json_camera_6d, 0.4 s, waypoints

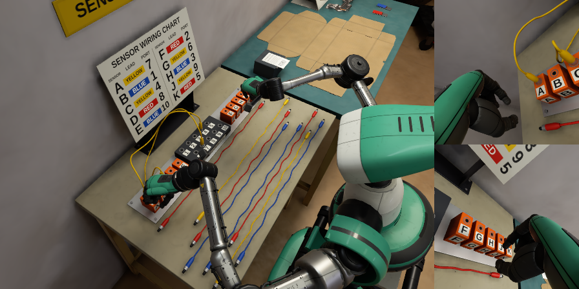R 128 -180 1205, 9 33 94, -63 -71 31, 10, tips 15 29 125, 15 65 126, 7 43 74, -10 41 66, -22 39 60. L -182 173 912, -26 77 58, 94 35 -4, 10, tips 15 -29 125, 15 -64 125, 7 -44 74, -10 -40 66, -21 -39 59. Base. Camera 1805, 2 -63 -78
{"right": {"position": [0.128, -0.180, 1.205], "rotation": [-0.769, 0.622, -0.147, -0.633, -0.710, 0.308], "gripper": 0.010, "thumb": [0.015, 0.029, 0.125], "index": [0.015, 0.065, 0.126], "middle": [0.007, 0.043, 0.074], "ring": [-0.010, 0.041, 0.066], "little": [-0.022, 0.039, 0.060]}, "left": {"position": [-0.182, 0.173, 0.912], "rotation": [0.227, -0.530, 0.817, 0.937, 0.346, -0.036], "gripper": 0.010, "thumb": [0.015, -0.029, 0.125], "index": [0.015, -0.064, 0.125], "middle": [0.007, -0.044, 0.074], "ring": [-0.010, -0.040, 0.066], "little": [-0.021, -0.039, 0.059]}, "base": [0.000, 0.000, 0.000]}

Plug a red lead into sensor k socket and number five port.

{"right": {"position": [0.178, -0.197, 1.288], "rotation": [-0.476, 0.866, 0.151, -0.805, -0.498, 0.321], "gripper": 0.010, "thumb": [0.016, 0.029, 0.125], "index": [0.015, 0.064, 0.126], "middle": [0.007, 0.043, 0.074], "ring": [-0.010, 0.041, 0.066], "little": [-0.021, 0.039, 0.059]}, "left": {"position": [-0.170, 0.206, 0.950], "rotation": [0.343, -0.090, 0.935, 0.855, 0.443, -0.271], "gripper": 0.010, "thumb": [0.015, -0.029, 0.125], "index": [0.015, -0.064, 0.125], "middle": [0.007, -0.044, 0.074], "ring": [-0.010, -0.040, 0.066], "little": [-0.021, -0.038, 0.059]}, "base": [0.000, 0.000, 0.000]}
